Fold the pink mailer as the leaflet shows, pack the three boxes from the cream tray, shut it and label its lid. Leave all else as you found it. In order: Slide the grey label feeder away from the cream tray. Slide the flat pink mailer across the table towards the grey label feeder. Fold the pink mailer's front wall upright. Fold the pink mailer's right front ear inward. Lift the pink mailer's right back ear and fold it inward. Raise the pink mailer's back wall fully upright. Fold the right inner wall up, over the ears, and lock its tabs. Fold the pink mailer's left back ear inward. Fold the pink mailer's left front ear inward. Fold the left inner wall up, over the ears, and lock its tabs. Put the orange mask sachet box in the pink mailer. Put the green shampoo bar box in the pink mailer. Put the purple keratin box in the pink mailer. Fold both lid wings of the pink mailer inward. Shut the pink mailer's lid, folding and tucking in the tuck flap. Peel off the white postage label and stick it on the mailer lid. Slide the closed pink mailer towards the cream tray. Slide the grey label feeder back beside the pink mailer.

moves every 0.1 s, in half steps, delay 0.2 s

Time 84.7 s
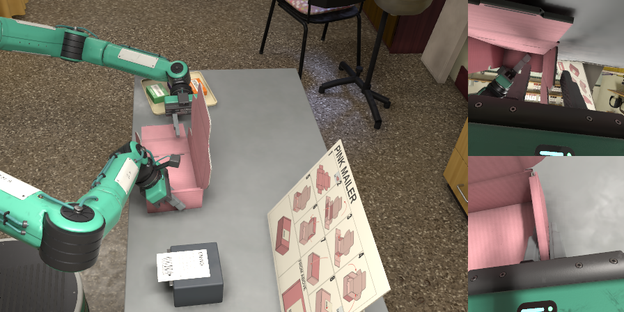C541 R480760492557581511518500402009e438684399 L479754557517539409598500518044e380724633

hold
hold
hold
L500502502
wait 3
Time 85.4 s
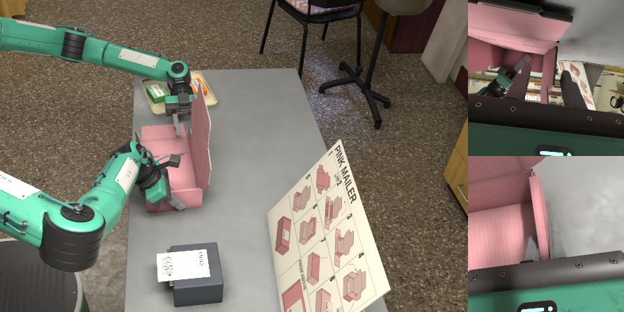C541 R480760492557581511518500402009e438684399 L479755557517539410598500518044e381724632

L474500495500498500500
L453500489
L449502478500498500500
L460504464
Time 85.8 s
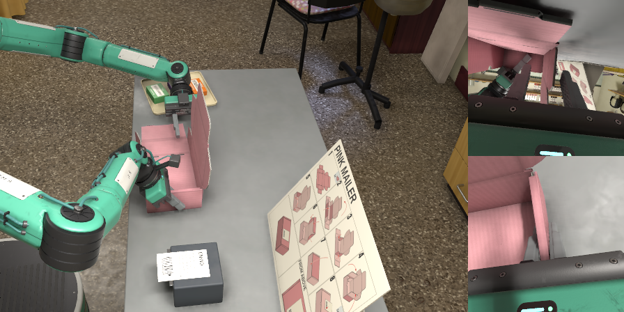C541 R480760492557581511518501402009e438684399 L475755557517539410598500519044e376725635

L472506447
L485508442e511506488
L500506441
L511504447
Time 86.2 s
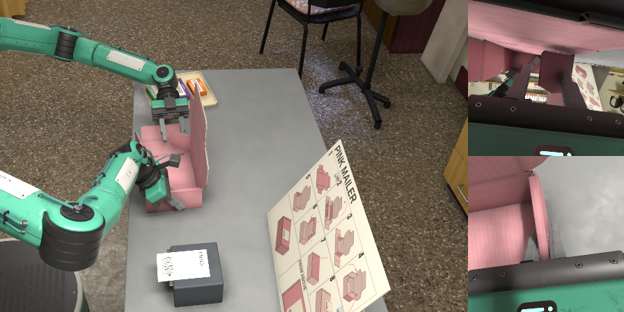C541 R480760492557582511518500402009e438684399 L468756549518539410598500520044e374727636

L520504453
L521500467
R500510498 L494478501
L458456537500500500497
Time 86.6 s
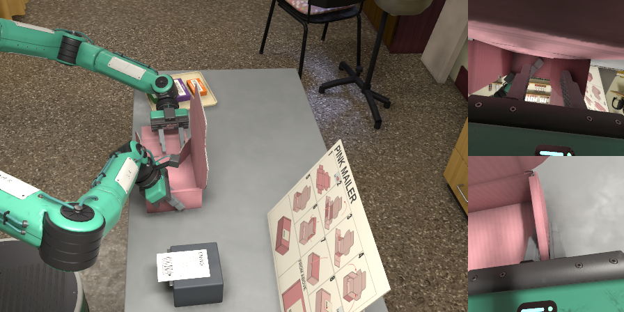C541 R480761492557582510518500402009e438684399 L471757539518539410598500519044e380728631

L446446557502502498500
L449452553505506495492
L454462538515514487500
L449474520527526477493
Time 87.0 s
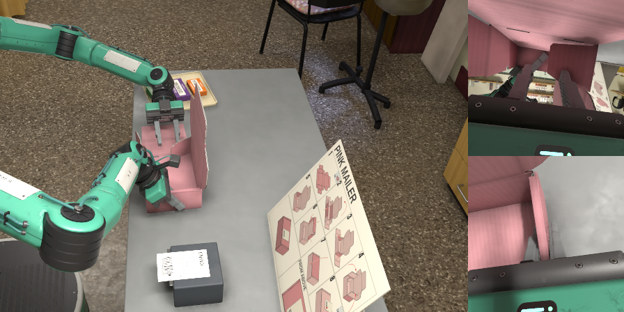C541 R480761492557582511518500402009e438684399 L462748547517541410598498518033e371722640

L444484503541536467500e508450522
L444492495548542463493e517448516
L446496493551544461500e523452509
L449496492549544461494e524458505
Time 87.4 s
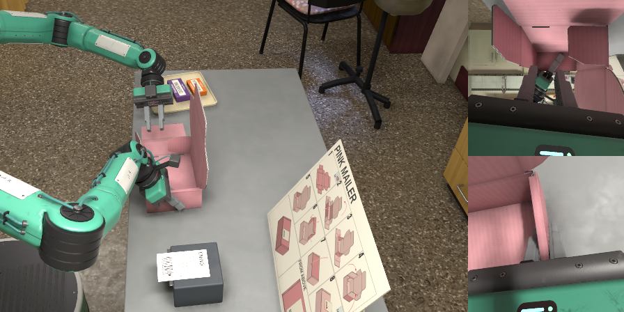C541 R480761492557582511518501402009e438684399 L453744549510557418598478496019e371713646

L451496492548544463500
L453496493548544463496
L454496493549544461500
L456500493549544461492
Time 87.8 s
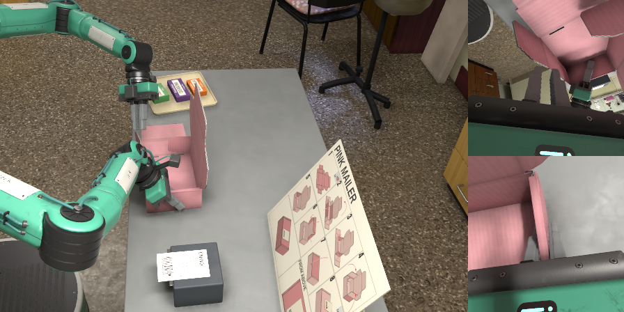C541 R480761492557582511518501402009e438684399 L442743548506580441581461456009e375704647

L469524492543544468500
L485552493537544479500
L506568501529538487500
L524564511522530492500
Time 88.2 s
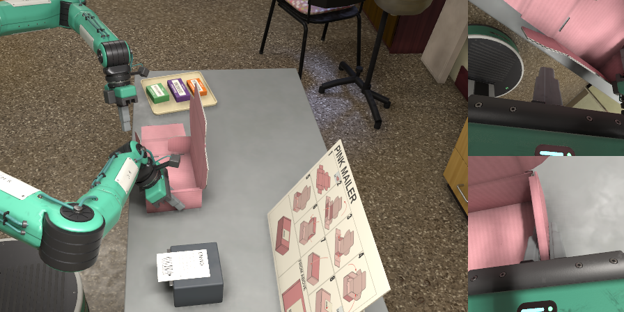C541 R480761492557582511518501402009e438684399 L435747547514593466550464422000e381701644

L545544519511518496500e520502484
L563522523504506499500
L572506508
L570500485
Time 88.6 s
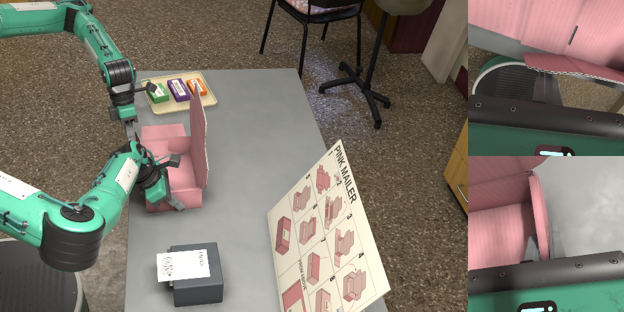C541 R480761492557582511518501402009e438684399 L441758550513596476533473409000e385702641

R500510500503498495500 L555496460
L536496442
L511498435
L491492441
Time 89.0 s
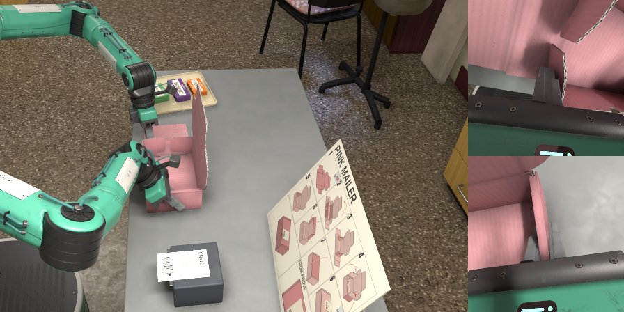C541 R480761492557582510517501401009e438684399 L455758544513596477533473409000e394703632

L488460467e519482485
L496424497500500498500e512458502
L500422531508504491500
L497442558518508483500
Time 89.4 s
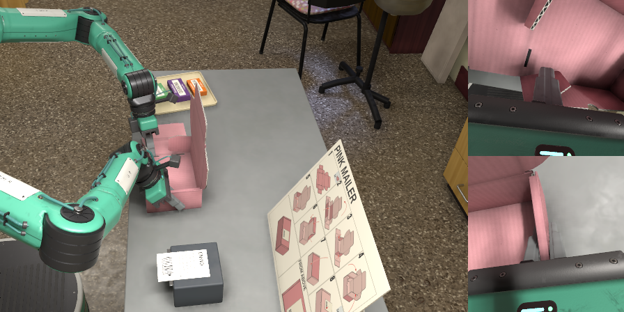C541 R480761492557582511518501402009e438684399 L454753536514596477533473409000e398700628

L493466578525512474500
L488482583533512470500
L478496577540508465500
L475500562540504465500
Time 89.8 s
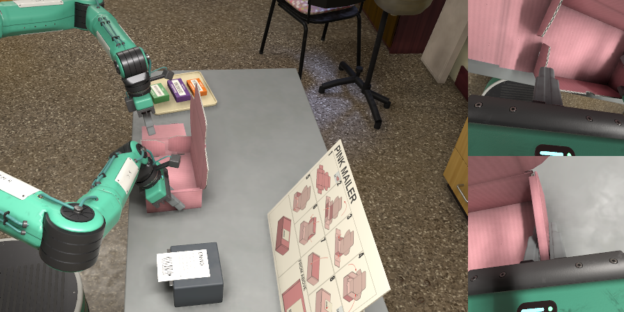C541 R480761492557582511518501402009e438684399 L453742551529595492522485404000e393692637

R501510496 L481500535527502477500
hold
hold
L500500500
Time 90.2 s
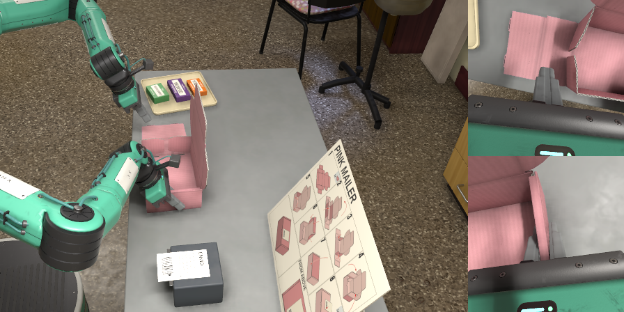C541 R480761492557582511518501402009e438684399 L449742560545589508519500402000e389691640

L496502501501500496500e497496505
R501510496505500495500 L473512511505500473500e478500520
R501510496509500496500 L447522520511502447500e455524530
R501510496513500496500 L437528520511504435500e445550530
